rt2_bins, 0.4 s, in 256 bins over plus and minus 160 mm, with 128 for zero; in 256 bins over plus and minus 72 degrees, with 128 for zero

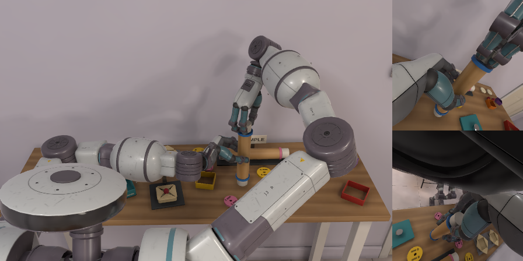R 656 -407 271, 1 1 -100, -77 64 0, 34, tips 21 30 153, 34 83 155, 9 86 155. L 656 -399 142, 17 -88 -45, -98 -18 -1, 36, tips 22 -29 153, 34 -85 154, 9 -86 154. Camera -388 -297 1015, 81 5 -59, 3 -100 -3

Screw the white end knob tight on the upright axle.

0 128 127 128 128 128 105 221 130 146 124 126 119 125 127 120 126 128 128 128 128 128 128 209 128 128 128 128 128 128 128 128 128
